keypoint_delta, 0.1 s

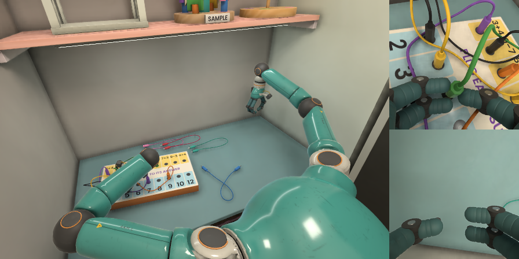R 322 543 1020, 0 100 -1, -82 -1 -57, 22, tips 0 -20 129, 12 19 131, -12 19 131. L -317 646 617, -59 76 26, 17 -20 96, 6, tips 0 13 129, 12 -12 131, -12 -9 130. Base. Camera 716, -2 54 84, 100 4 0

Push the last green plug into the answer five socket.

R500500500497500497504500502t500501499i500500500m500500500 L500499500499502494501500505t500496498i500505498m500501500
